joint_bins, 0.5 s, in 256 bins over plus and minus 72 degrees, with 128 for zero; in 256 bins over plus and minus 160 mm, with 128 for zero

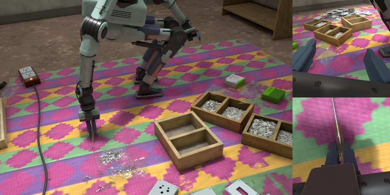R joints 114 115 3 54 -60 -29 34, -326 -399 18, 1 -26 -97, -100 -4 0, 12. L joints 31 108 13 17 33 95 17, 309 117 236, -10 -98 -14, -96 14 -26, 94. Torso joints 7. Camera -115 -1442 829, 6 85 -53, 99 -12 -8

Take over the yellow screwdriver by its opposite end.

129 119 127 142 135 125 119 1 128 128 128 128 128 128 128 255 128
